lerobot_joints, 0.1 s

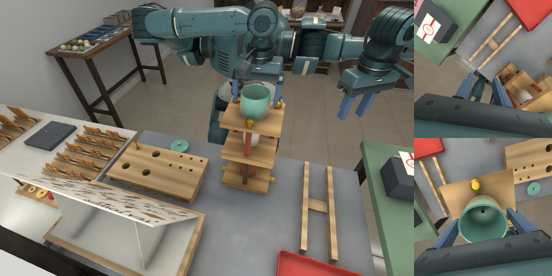R joints 117 1 -86 93 -63 93 94, 327 85 1068, 0 -1 -100, -1 -100 1, 102. L joints 123 79 -94 123 -69 110 77, 318 335 1056, 0 0 -100, 49 -87 0, 41. Torso joints 339. Base. Camera 851 144 1418, -66 -28 -69, -32 94 -7
{"right_j1.pos": 116.7, "right_j2.pos": 0.9, "right_j3.pos": -86.4, "right_j4.pos": 92.7, "right_j5.pos": -62.9, "right_j6.pos": 92.7, "right_j7.pos": 94.1, "right_grip.pos": 93, "left_j1.pos": 123.2, "left_j2.pos": 79.1, "left_j3.pos": -94.4, "left_j4.pos": 123.5, "left_j5.pos": -68.6, "left_j6.pos": 109.8, "left_j7.pos": 77.1, "left_grip.pos": 38, "t1.pos": 339.1, "forward.pos": 0.0, "left.pos": 0.0, "turn_left.pos": 0.0}

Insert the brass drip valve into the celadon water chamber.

{"right_j1.pos": 117.0, "right_j2.pos": 0.9, "right_j3.pos": -86.1, "right_j4.pos": 92.2, "right_j5.pos": -62.6, "right_j6.pos": 93.2, "right_j7.pos": 93.7, "right_grip.pos": 93, "left_j1.pos": 123.3, "left_j2.pos": 79.1, "left_j3.pos": -94.4, "left_j4.pos": 123.5, "left_j5.pos": -68.6, "left_j6.pos": 109.8, "left_j7.pos": 77.1, "left_grip.pos": 38, "t1.pos": 339.2, "forward.pos": -0.1, "left.pos": 0.0, "turn_left.pos": 0.0}
